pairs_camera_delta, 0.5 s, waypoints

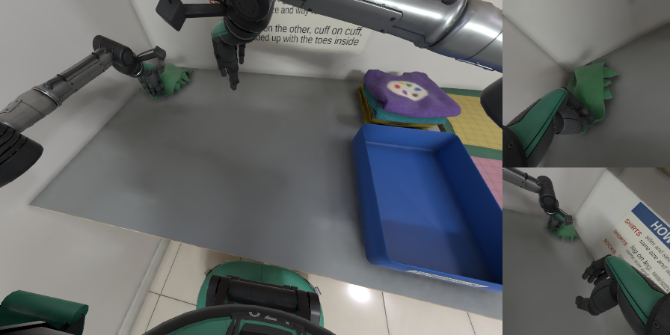R -52 -214 396, -2 42 91, -40 -83 37, 36, tips 15 21 125, 21 72 126, 4 72 125, -13 73 121, -28 75 109. L -348 -290 647, 3 49 87, 20 85 -48, 0, tips 13 -48 123, 23 -49 125, 4 -48 125, -13 -47 122, -28 -49 109. Base. Head 9 43. Camera 392, -4 -54 -84

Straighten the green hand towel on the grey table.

R: position x=+0 y=+0 z=+0 grip=-1 thumb thumb_x=+0 thumb_y=+0 thumb_z=+0 index index_x=+0 index_y=+0 index_z=+0 middle middle_x=+0 middle_y=+0 middle_z=+0 ring ring_x=+0 ring_y=+0 ring_z=+0 little little_x=+0 little_y=+0 little_z=+0 | L: position x=+0 y=-4 z=-11 rotation rx=-0.2 ry=+0.0 rz=+0.0 thumb thumb_x=+5 thumb_y=-29 thumb_z=-15 index index_x=-4 index_y=+18 index_z=-9 middle middle_x=+1 middle_y=+8 middle_z=-5 ring ring_x=+0 ring_y=+0 ring_z=+0 little little_x=+0 little_y=-1 little_z=+1 | base forward=+0 left=+0 turn_left=+0.0 | head pan=-0.1 tilt=+0.0
